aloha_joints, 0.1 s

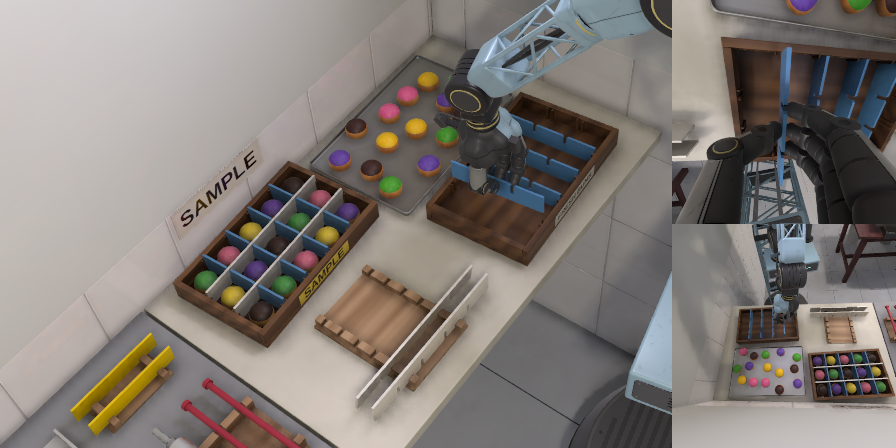R joints -10 14 -15 126 -8 44 98, 528 -73 107, -7 -15 -99, -12 -98 16, 0, tips 0 -13 176, 30 10 178, 0 10 178, -30 10 178. Torso joints 438. Base. Camera 39 1065 1508, 39 -51 -77, -87 -48 -13
[-0.176, 0.240, -0.267, 2.206, -0.136, 0.765, 1.714, 0.00, 0.000, -0.013, 0.176, 0.030, 0.010, 0.178, 0.000, 0.010, 0.178, -0.030, 0.010, 0.178, 0.438, 0.000, 0.000, 0.000]

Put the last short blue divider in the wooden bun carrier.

[-0.178, 0.250, -0.269, 2.209, -0.140, 0.758, 1.720, 0.00, 0.000, 0.000, 0.169, 0.030, 0.002, 0.175, 0.000, 0.003, 0.175, -0.030, 0.002, 0.175, 0.438, 0.000, 0.000, 0.000]
